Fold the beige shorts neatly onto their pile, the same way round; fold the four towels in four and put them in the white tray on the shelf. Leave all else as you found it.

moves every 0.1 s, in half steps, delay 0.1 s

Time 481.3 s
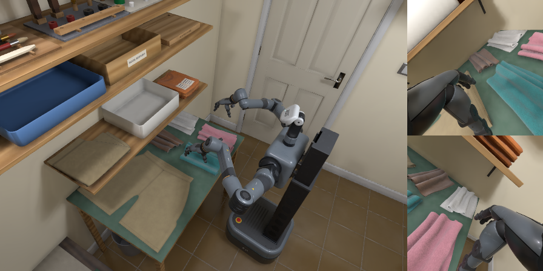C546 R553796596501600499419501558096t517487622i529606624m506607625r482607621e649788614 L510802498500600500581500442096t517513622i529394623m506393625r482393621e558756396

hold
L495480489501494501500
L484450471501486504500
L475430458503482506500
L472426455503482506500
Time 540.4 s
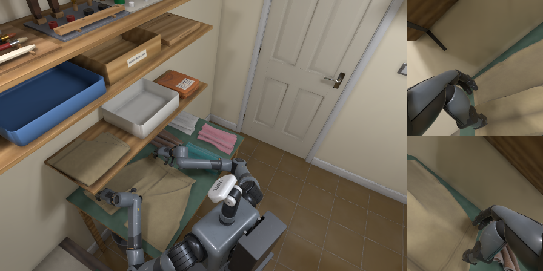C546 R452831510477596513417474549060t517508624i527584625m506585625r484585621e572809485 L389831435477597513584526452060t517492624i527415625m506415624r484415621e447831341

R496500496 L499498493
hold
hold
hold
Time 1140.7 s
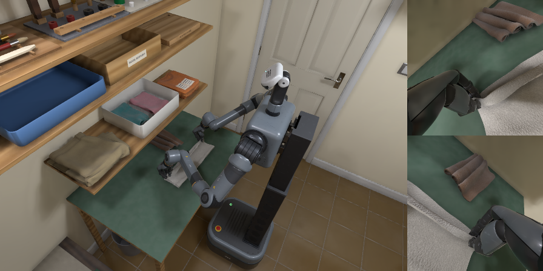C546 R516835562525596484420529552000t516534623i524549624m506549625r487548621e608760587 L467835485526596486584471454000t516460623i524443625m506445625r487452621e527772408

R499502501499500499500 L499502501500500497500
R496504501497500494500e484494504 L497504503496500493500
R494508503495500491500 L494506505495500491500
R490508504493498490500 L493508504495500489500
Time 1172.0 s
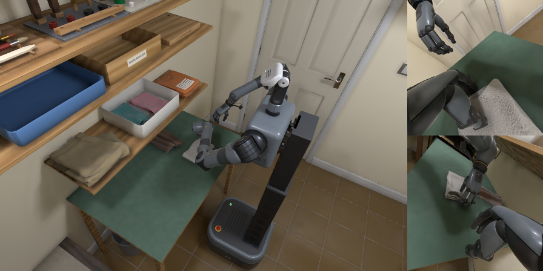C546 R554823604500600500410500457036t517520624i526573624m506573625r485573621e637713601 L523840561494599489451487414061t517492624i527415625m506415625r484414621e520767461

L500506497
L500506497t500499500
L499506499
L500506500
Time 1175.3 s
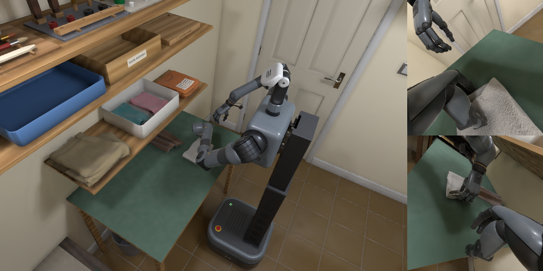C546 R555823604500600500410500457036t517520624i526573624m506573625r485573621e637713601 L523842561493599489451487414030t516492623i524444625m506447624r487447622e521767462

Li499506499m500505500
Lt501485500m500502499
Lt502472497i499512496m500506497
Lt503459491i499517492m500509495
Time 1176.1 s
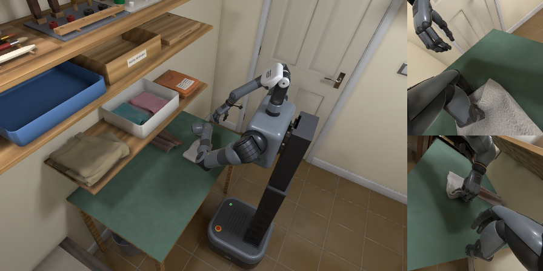C546 R554822604500600500410500457036t517520624i526573624m506573625r485573621e637713601 L522842560493599488451486414008t516481623i523457622m506456623r487452621e521767462

L504504504503500497500t504461487
R501500501
Lt504461487
Lt504461487
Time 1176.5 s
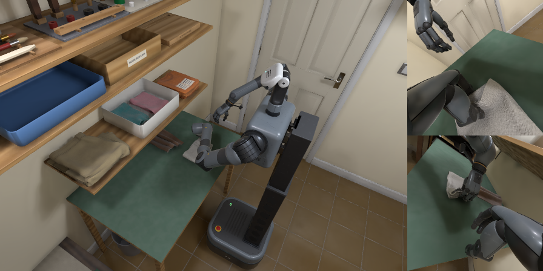C546 R554822604500600500410500457036t517520624i526573624m506573625r485573621e637713601 L523842560493599489451487414007t516480624i523456623m506455623r487452621e521767461

R499502501
hold
L504504504
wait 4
L500490500
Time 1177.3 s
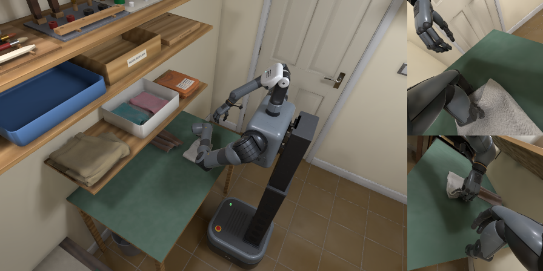C546 R554823604500600500410500457036t517520624i526573624m506573625r485573621e637713601 L523842560493599489451487414007t516479624i523456623m506455623r487452621e521767461

L500478497504500499500
L499474496506500497500t504462486
L499470493
L497470491501500499500
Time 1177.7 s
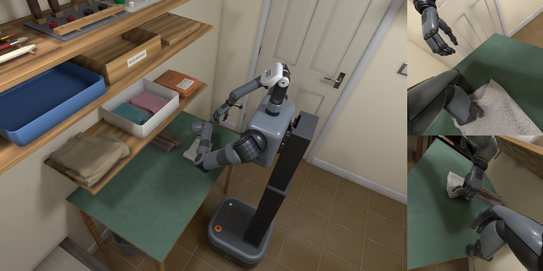C546 R555823604500600500409500458036t517520624i526573624m506573625r485573621e637713601 L522837560495599491451490413006t516477624i523455623m506454624r487452621e519767458

L496470493501500499500
R499500501 L495472491503500497500
L496472493
hold
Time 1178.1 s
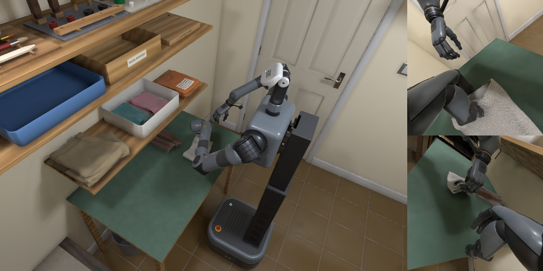C546 R554823604500600500409500457036t517520624i526573624m506573625r485573621e637713601 L522831558496600493451492413006t516477624i523455623m506454624r487452621e517767455

R501500499 L500492500
hold
hold
hold
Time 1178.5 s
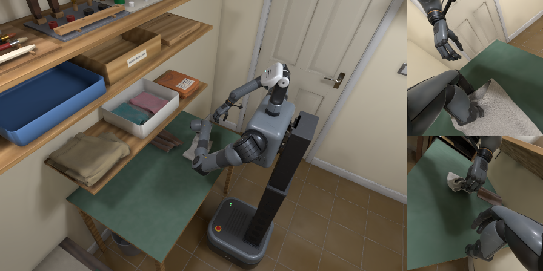C546 R554823604500600500410500457036t517520624i526573624m506573625r485573621e637713601 L521829558496600494451492413006t516477624i523455623m506454624r487452621e516767454

hold
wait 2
L499482493501500499500
L495464486503498497500
L491456481503498497500
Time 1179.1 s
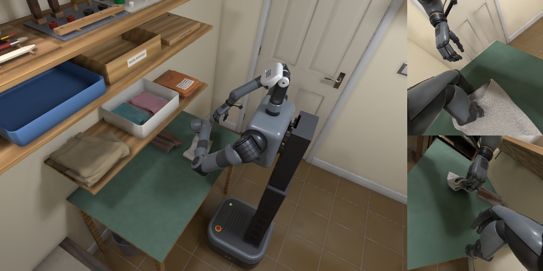C546 R554823604500600500410500457036t517520624i526573624m506573625r485573621e637713601 L521827557497600494451494413006t516477624i523454623m506454624r487452621e516767453

L491458481503498497500
L489458483504498499500
L489460483504498499500
L489460483503498497500
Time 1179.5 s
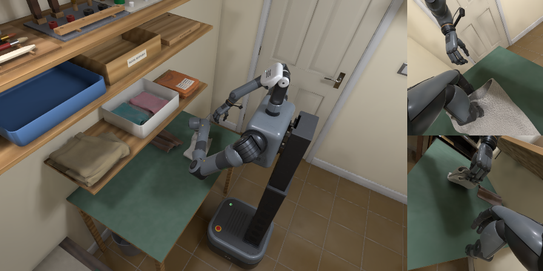C546 R554823604500600500410500457036t517520624i526573624m506573625r485573621e637713601 L519817553498600498453497412006t516477623i523454623m506453624r487452621e513766447

L488460481503498497500
L486460483503496497500
L486458483504494496500
L485460481506492497500
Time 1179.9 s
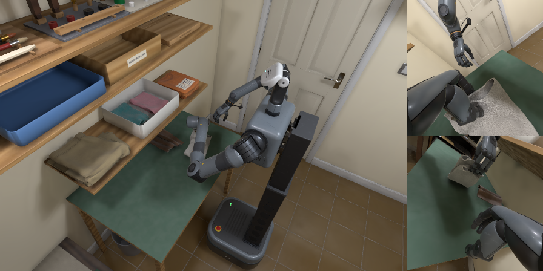C546 R554823604500600500410500457036t517520624i526573624m506573625r485573621e637713601 L516809549500600501455501411006t516476623i523454623m506453624r487452621e511765441

L484462480506492497500
L484462480506490497500
L482460481506490497500
L482462481506492497500t505464487
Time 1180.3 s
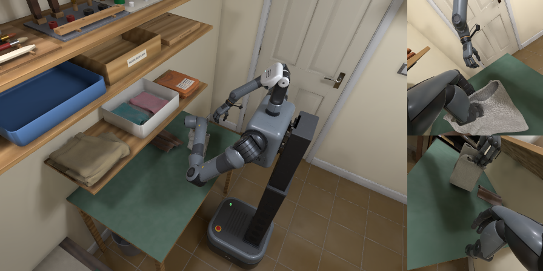C546 R554823604500600500410500457036t517520624i526573624m506573625r485573621e637713601 L513800545502600506462506408006t515476623i523454623m506453625r487452621e510764435

L482462481504492499500
L479464481504490499500m500510494
L478462482506490497500
L478464479506490497500
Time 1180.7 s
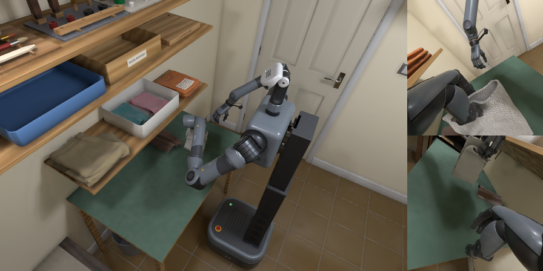C546 R554823604500600500410500457036t517520624i526573624m506573625r485573621e637713601 L509792541503599510468510406006t515475623i523453624m506452625r487452621e509763429

L479466481504492496500
L486480488503494497500
hold
hold
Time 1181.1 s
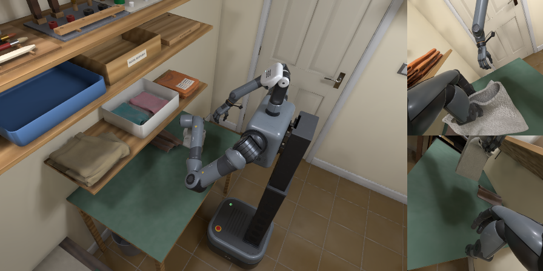C546 R554823604500600500410500457036t517520624i526573624m506573625r485573621e637713601 L505787538504599513473514405006t515475623i523453624m506452625r487452621e509763425

hold
hold
L500498500
hold
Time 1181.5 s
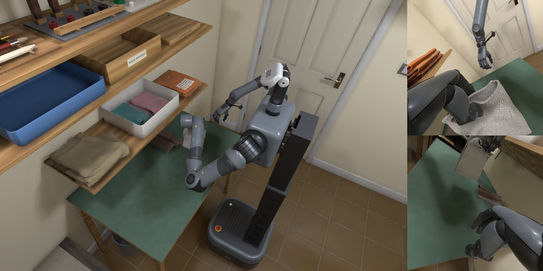C546 R554823604500600500410500457036t517520624i526573624m506573625r485573621e637713601 L505787539504599513473514405006t515475623i523453624m506452625r487452621e509763424

hold
hold
hold
hold
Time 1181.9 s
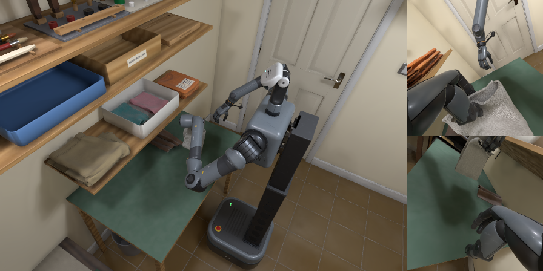C546 R554823604500600500410500457036t517520624i526573624m506573625r485573621e637713601 L505786539504599513473514405006t515475623i523453624m506452625r487452621e509763425

hold
hold
hold
hold
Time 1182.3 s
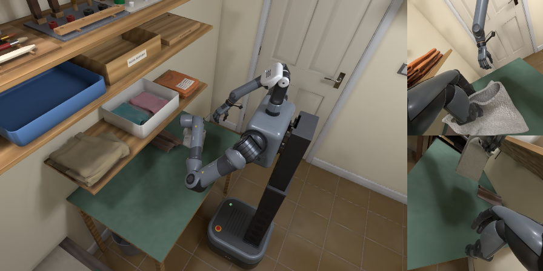C546 R554823604500600500410500457036t517520624i526573624m506573625r485573621e637713601 L505786539504599513473514405006t515475623i523453624m506452625r487452621e509763425

hold
hold
hold
hold
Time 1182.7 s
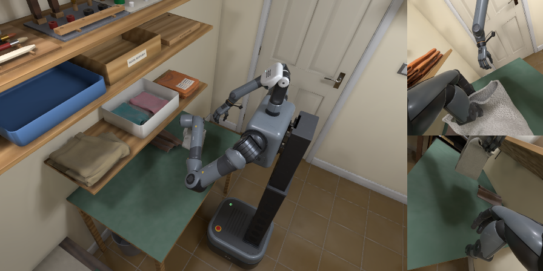C546 R554823604500600500410500457036t517520624i526573624m506573625r485573621e637713601 L505786539504599513473514405006t515475623i523453624m506452625r487452621e509763425

hold
hold
hold
hold
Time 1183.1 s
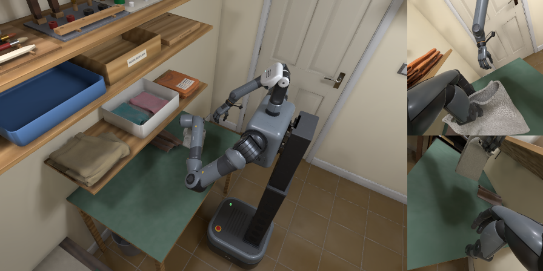C546 R554823604500600500410500457036t517520624i526573624m506573625r485573621e637713601 L505786539504599513473514405006t515475623i523453624m506452625r487452621e509763425

hold
hold
hold
hold
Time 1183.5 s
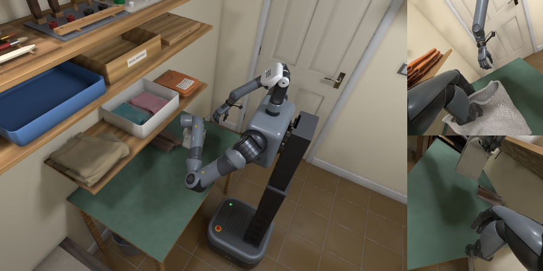C546 R554823604500600500410500457036t517520624i526573624m506573625r485573621e637713601 L505786539504599513473514405006t515475623i523453624m506452625r487452621e509763425

hold
hold
hold
hold
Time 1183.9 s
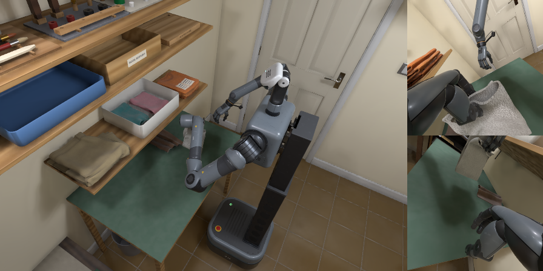C546 R554823604500600500410500457036t517520624i526573624m506573625r485573621e637713601 L505786539504599513473514405006t515475623i523453624m506452625r487452621e509763425

hold
hold
hold
hold
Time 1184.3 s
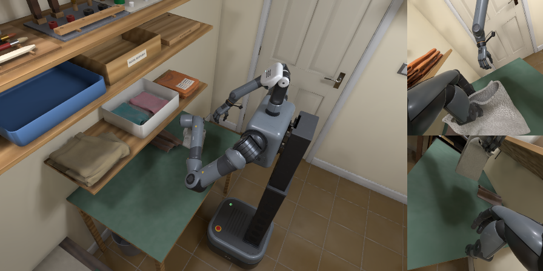C546 R554823604500600500410500457036t517520624i526573624m506573625r485573621e637713601 L505786539504599513473514405006t515475623i523453624m506452625r487452621e509763425

L500482497506492500500
L499464496511482500500
L500454494513478499500
L499454496513478499500
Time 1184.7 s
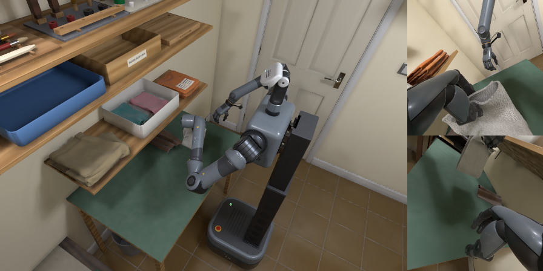C546 R554823604500600500410500457036t517520624i526573624m506573625r485573621e637713601 L505782538503598519481519404006t514475623i523453624m506452625r487452621e510763423

L499456496513478499500
L496456496513478499500
L496458496513478499500
L496458496514478500500
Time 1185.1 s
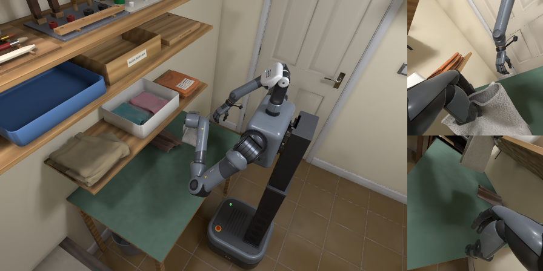C546 R554823604500600500410500457036t517520624i526573624m506573625r485573621e637713601 L504772538500596528497528404006t513475623i523453624m506451625r487452621e513766420

L496456496514478500500
L496456496513478499500
L497456497513478502500
L497458497513478505500
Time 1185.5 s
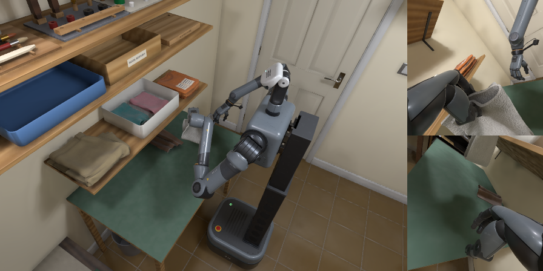C546 R554823604500600500410500457036t517520624i526573624m506573625r485573621e637713601 L503762537494593537513537408006t513474623i523453624m506451625r487451621e517769419

L496460496513478505500
L496458496513478505500
L495458494513478505500
L496458496513478505500
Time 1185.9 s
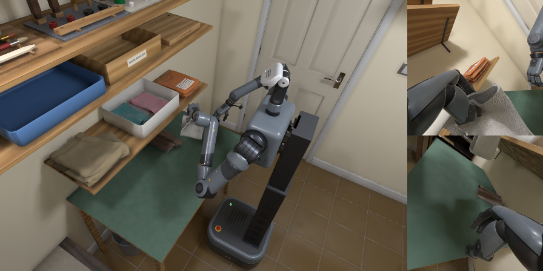C546 R554823604500600500410500457036t517520624i526573624m506573625r485573621e637713601 L502753537484589544526546415006t512474623i523453624m506451626r487451621e521772421

L493458496513478505500
L492458497514478506500
L492458497511478506500
L492458497511478506500
